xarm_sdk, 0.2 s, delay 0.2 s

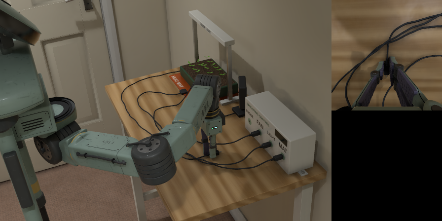R 683 -39 840, 0 0 -100, 5 100 0, 13. Camera 208 -1187 1811, 24 81 -54, 94 -34 -9
arm.set_servo_cartesian([682.8, -38.5, 840.1, -179.9, 0.2, 177.2])
arm.set_gripper_position(92)

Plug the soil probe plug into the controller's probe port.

arm.set_servo_cartesian([682.9, -36.5, 876.6, -179.9, 0.2, 177.2])
arm.set_gripper_position(0)
